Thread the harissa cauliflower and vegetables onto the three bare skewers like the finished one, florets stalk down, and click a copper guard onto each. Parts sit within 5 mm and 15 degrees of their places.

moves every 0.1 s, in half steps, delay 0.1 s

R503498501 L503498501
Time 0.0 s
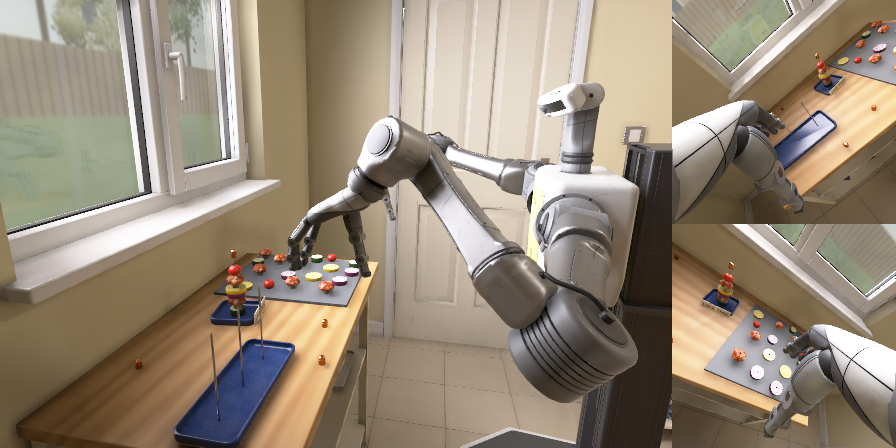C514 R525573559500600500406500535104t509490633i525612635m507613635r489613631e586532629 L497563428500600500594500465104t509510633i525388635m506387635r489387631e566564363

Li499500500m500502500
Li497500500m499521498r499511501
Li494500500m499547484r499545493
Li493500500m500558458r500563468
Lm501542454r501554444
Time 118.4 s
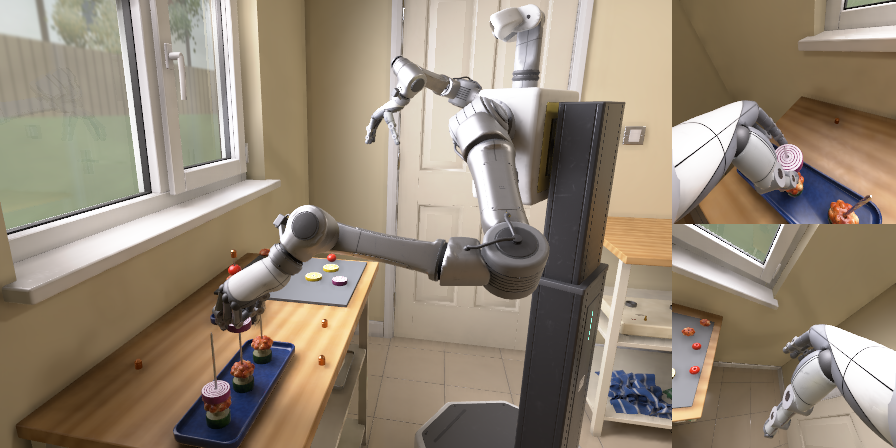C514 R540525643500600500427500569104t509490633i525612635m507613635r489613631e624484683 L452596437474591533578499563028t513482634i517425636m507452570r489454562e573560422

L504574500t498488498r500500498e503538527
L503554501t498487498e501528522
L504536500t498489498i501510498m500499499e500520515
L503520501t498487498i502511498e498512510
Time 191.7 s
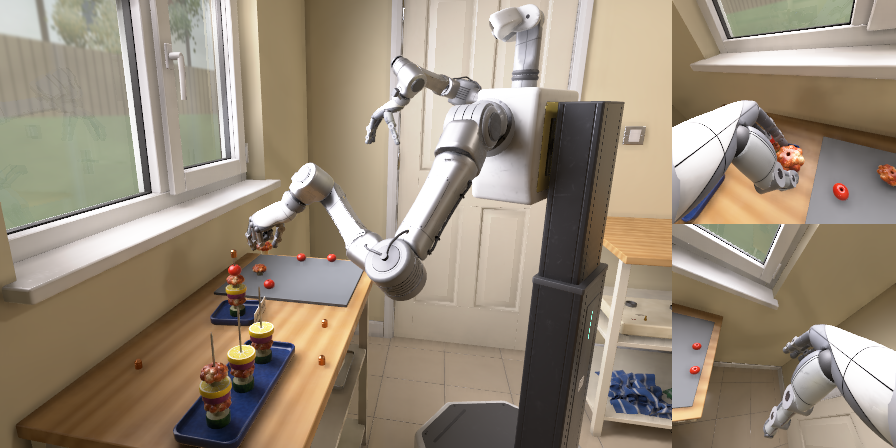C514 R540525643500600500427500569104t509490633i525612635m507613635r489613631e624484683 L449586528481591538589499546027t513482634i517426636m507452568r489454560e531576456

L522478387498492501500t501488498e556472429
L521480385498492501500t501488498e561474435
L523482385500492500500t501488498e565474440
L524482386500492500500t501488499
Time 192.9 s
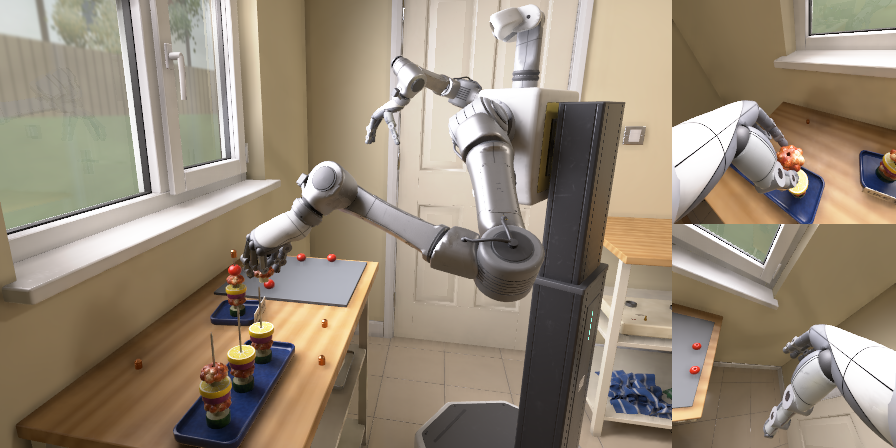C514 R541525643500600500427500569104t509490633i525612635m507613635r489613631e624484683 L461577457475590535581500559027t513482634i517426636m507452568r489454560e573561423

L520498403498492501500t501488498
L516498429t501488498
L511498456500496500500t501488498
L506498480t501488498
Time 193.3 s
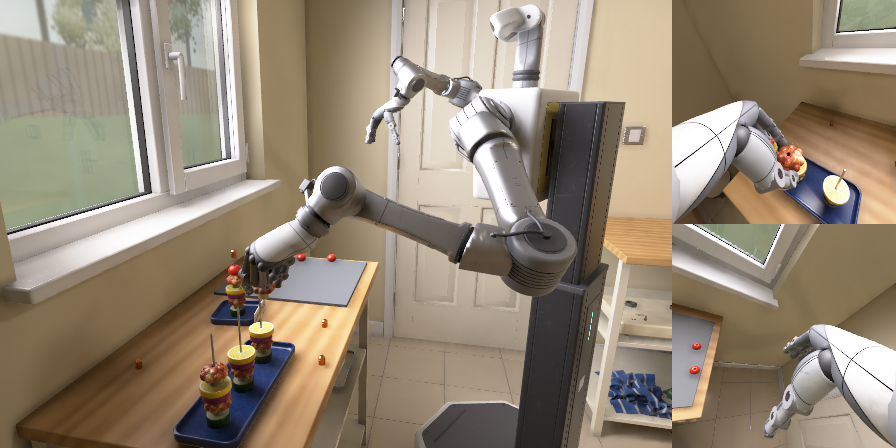C514 R541525643500600500427500569104t509490633i525612635m507613635r489613631e624484683 L464577438474590533578500562027t513482634i517426636m507452568r489454560e582557420

Lt501488498
L503498501t501488498
Lt501488499
Lt501488499
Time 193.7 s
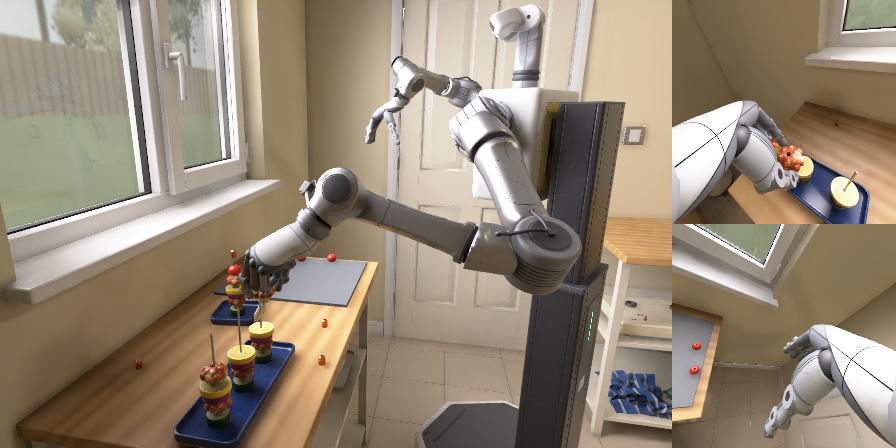C514 R540525643500600500428500569104t509490633i525612635m507613635r489613631e624484683 L464577435473591533577500563027t513482634i517426636m507452568r489454560e583556420

hold
Lt501488498
Lt501488498
hold
hold
hold
L503498501
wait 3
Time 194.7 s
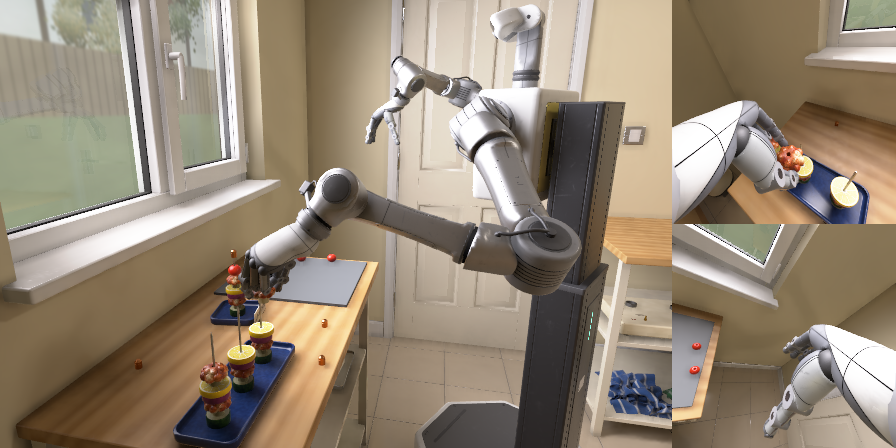C514 R541525643500600500427500569104t509490633i525612635m507613635r489613631e624484683 L464577435473591533577500563027t513482634i517426636m507452568r489454560e583557420

L492496501
L481498502
L466498502e462494497
L455500503
L454500501
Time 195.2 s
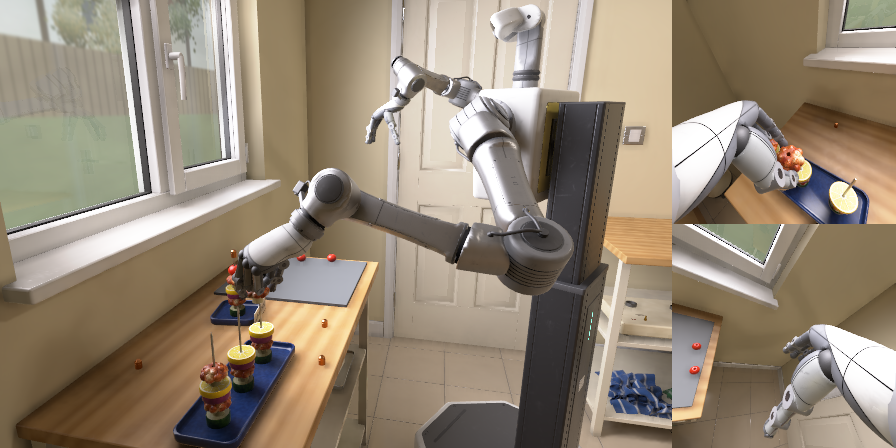C514 R541525643500600500428500569104t509490633i525612635m507613635r489613631e624484683 L460578436474591533577500563027t513482634i517426636m507452568r489454560e579556420

L463502501
L480502500
L494506501
L503512501
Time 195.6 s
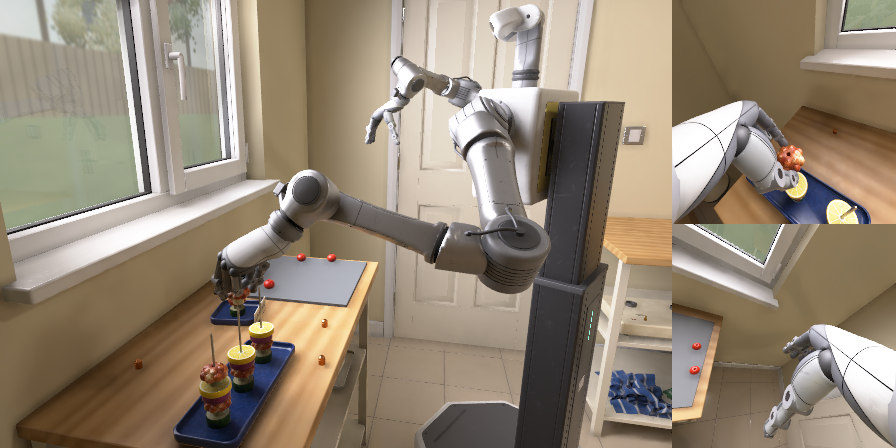C514 R540525643500600500427500569104t509490633i525612635m507613635r489613631e624484683 L452578436474591533578499563027t513482634i517426636m507452568r489454560e571556420

L503520501
L503536501
L502554499
L504576498
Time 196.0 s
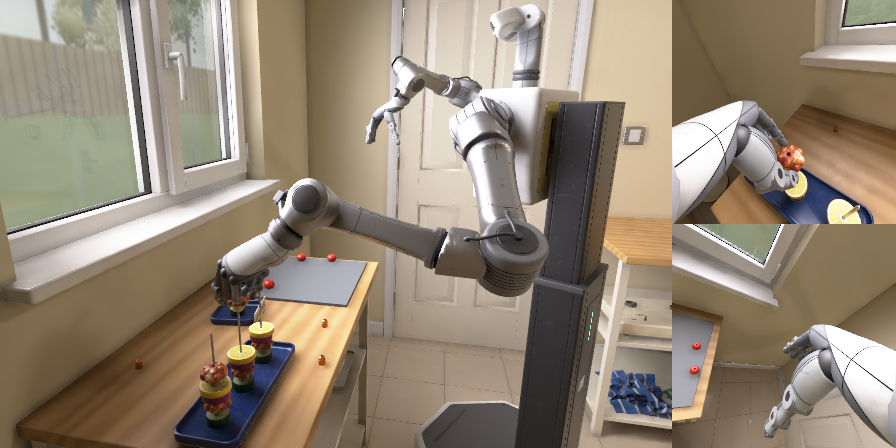C514 R541525643500600500428500569104t509490633i525612635m507613635r489613631e624484683 L452583436473591533578500563027t513482634i517426636m507452568r489454560e571559422

L504584498
L504572500e508532523
L503552501
L503530501
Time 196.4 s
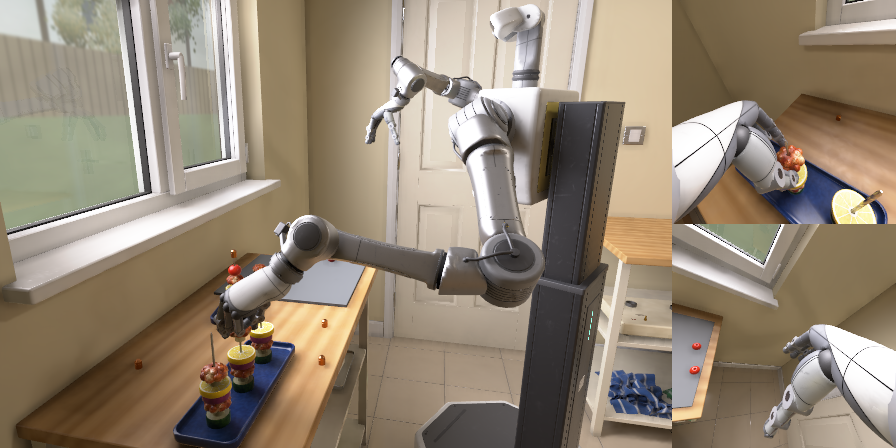C514 R540525643500600500427500569104t509490633i525612635m507613635r489613631e624484683 L452599436474591533578499563027t513482634i517426636m507452568r489454560e574566427

L504516500
L504504500
hold
hold
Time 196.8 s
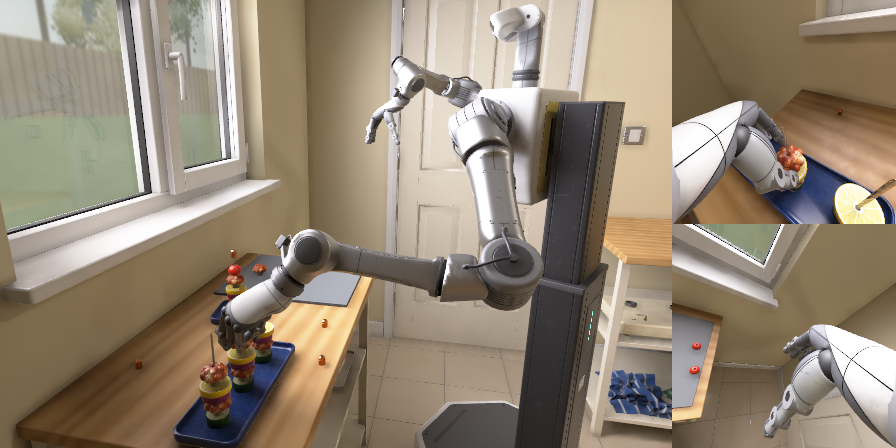C514 R541525643500600500427500569104t509490633i525612635m507613635r489613631e624484683 L452604436473591533577500563027t513482634i517426636m507452568r489454560e574568429

hold
L502498499t501491499i501509498
L502500499t500497500i500503500
L503498501t500501500i500499500
L503492501
L503480501t500501500
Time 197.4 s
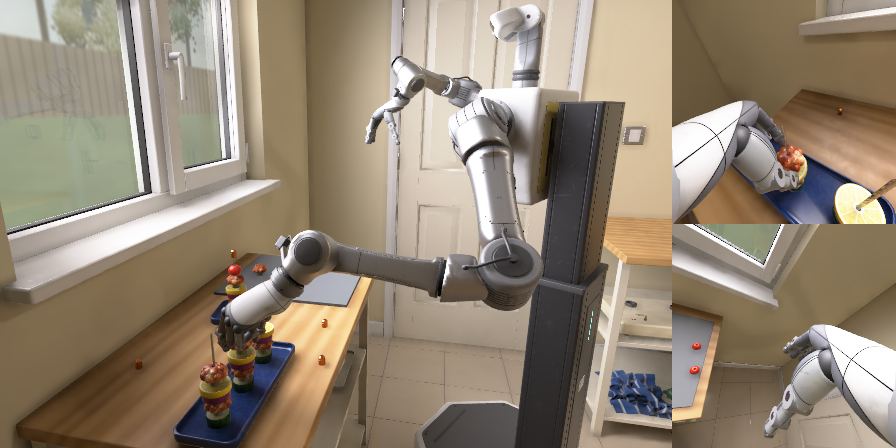C514 R540525643500600500427500569104t509490633i525612635m507613635r489613631e624484683 L452604436473591533577500563028t513483634i516425636m507452568r489454560e574568429

L502464499i500499500
L502438499t499502500i500497500
L503416503t499506500i500491500m500501504r500501503
L504406524500502500500t499508500i500487500m500502507r500502506
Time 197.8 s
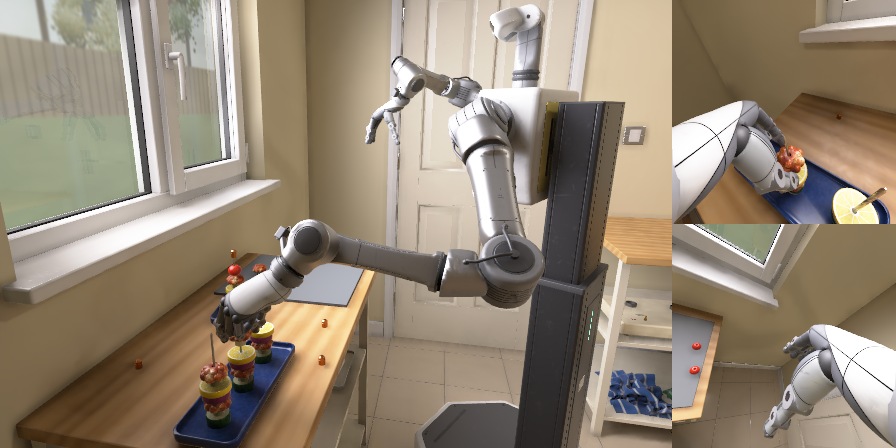C514 R540525643500600500427500569104t509490633i525612635m507613635r489613631e624484683 L452597436473591533577500563031t513484634i516423636m507452568r489454560e574566427

L505412550500504500500t499508500i500488500m500502508r500502508e478466479
L505438583500506500500t499504500m499500507r500502507e471484493
L504468606500506500500t500501500m499499505r500501505e464504507
L504488617500508500500t500498500
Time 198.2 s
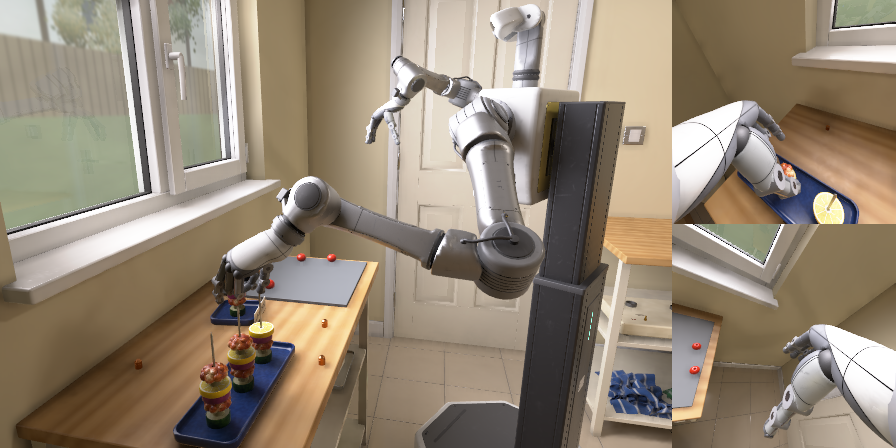C514 R541525643500600500428500569104t509490633i525612635m507613635r489613631e624484683 L453581445474591533579500562045t511493634i516409636m507454577r489456568e570560423

L505494618500508500500t501497500m500500502
L505494618500508500500r500500501
L505494618502508499500
L505496618502510499500
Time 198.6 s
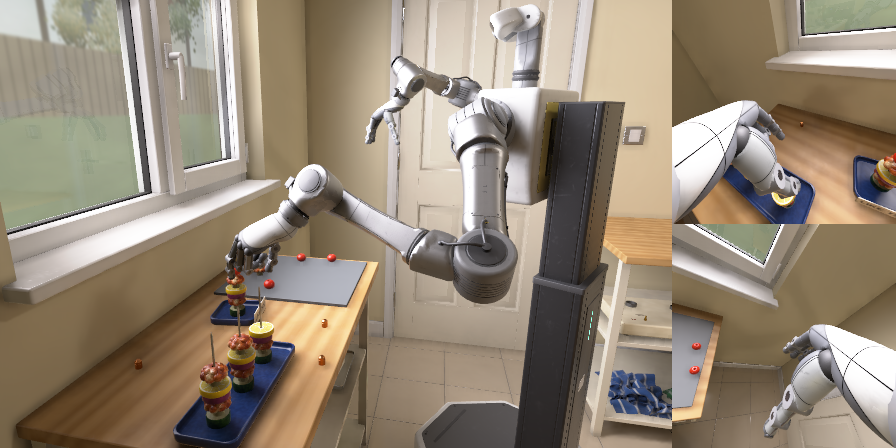C514 R540525643500600500428500569104t509490633i525612635m507613635r489613631e624484683 L453580469475591534581501558044t512491634i516408636m506453580r489457571e562564428

L503500619502510499500e437518535
L500504618500510500500e435516540
L497510615500510500500e434520547
L493514617502510499500e433524556
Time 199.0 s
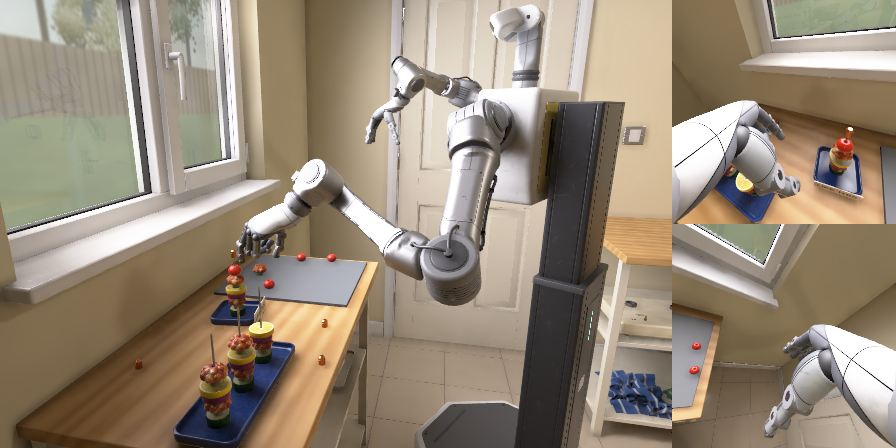C514 R541525643500600500428500569104t509490633i525612635m507613635r489613631e624484683 L454580493478591535585500553043t512490634i516408636m507453580r489457571e550569435

L491518616502510499500
L488522615502508499500
L486526611500508500500
L486530610500508500500
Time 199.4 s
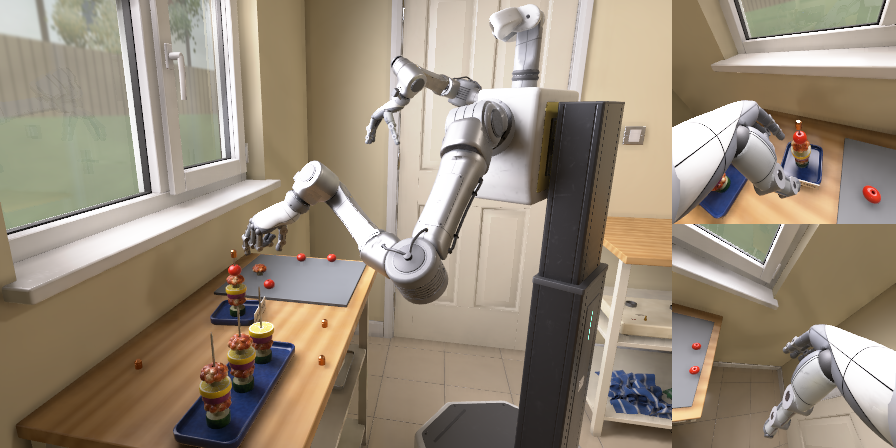C514 R540525643500600500427500569104t509490633i525612635m507613635r489613631e624484683 L452584517480591537588500548043t512490634i516408636m507453580r489457571e537574448

L484534610501510502500e453522576
L481538609503508501500e458520578
L478540606502508499500
L477542605502508499500
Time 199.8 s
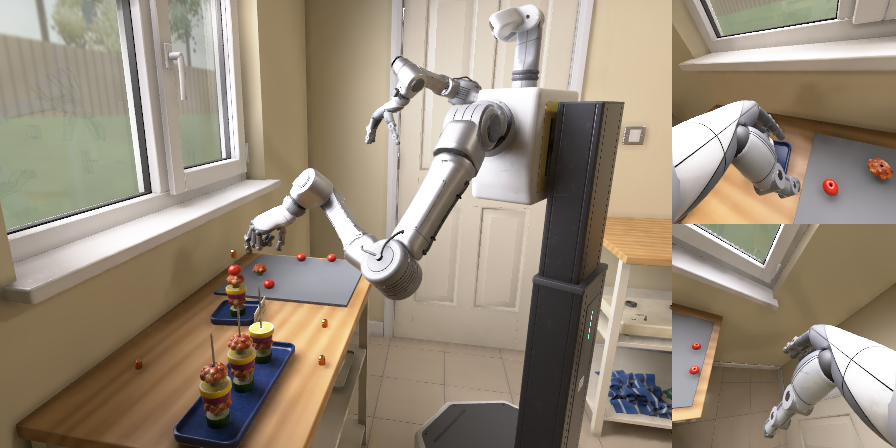C514 R541525643500600500428500569104t509490633i525612635m507613635r489613631e624484683 L448592540482591538591500542043t512490634i516408636m507453580r489457571e527579463

L476546603501508502500
L475548601501506502500e473514582
L473550600501506502500e473508582
L474548593501508502500
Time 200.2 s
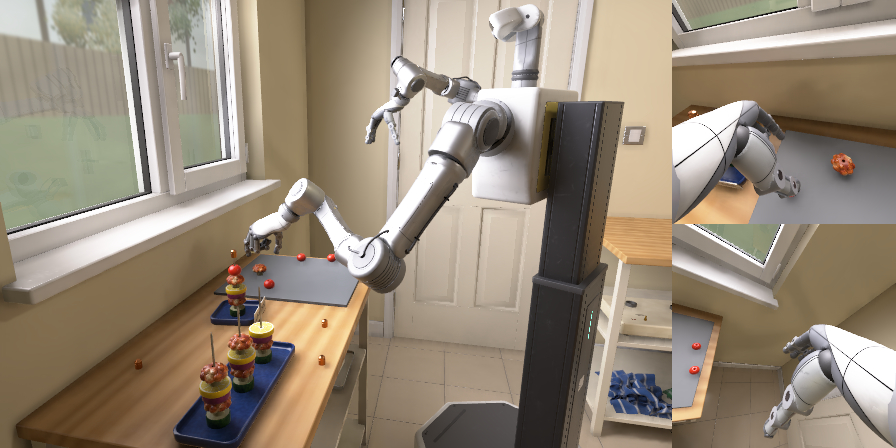C514 R540525643500600500428500569104t509490633i525612635m507613635r489613631e624484683 L443601562484591539593500538043t512490634i516408636m507453580r489457571e521582481

L478544582
L483532560502504499500
L490518537502504499500
L496508515
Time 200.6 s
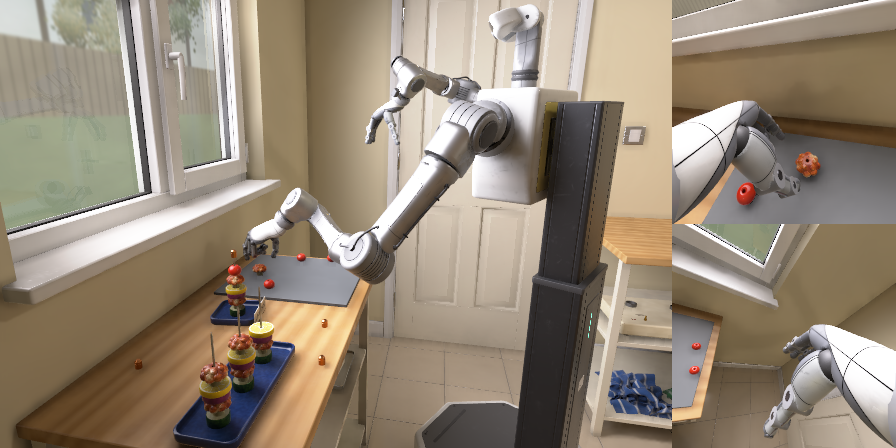C514 R540525643500600500428500569104t509490633i525612635m507613635r489613631e624484683 L438610579486591539594500534043t512490634i516408636m507453580r489457571e518583495

hold
hold
hold
hold
